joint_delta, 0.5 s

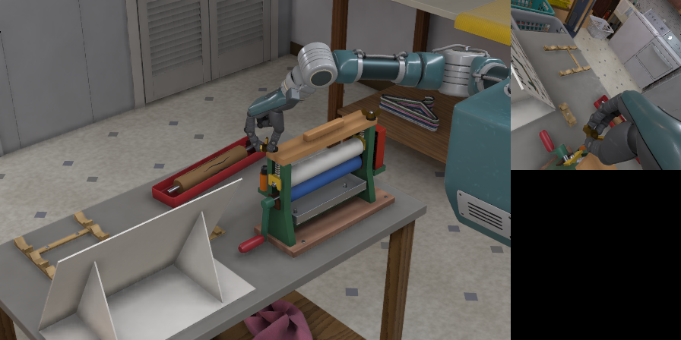R joints 73 26 -73 92 53 -68 37, 617 32 278, 1 0 -100, 89 46 1, 8, tips 15 36 124, 24 58 125, 7 60 125, -10 42 58, -21 41 53. Torso joints 797. Base. Camera -491 1057 1116, 64 -57 -51, -67 -74 -1

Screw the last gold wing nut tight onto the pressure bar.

R525542514472576521402492t500506498i499498499m499496499r500499501l500500500 B500500500
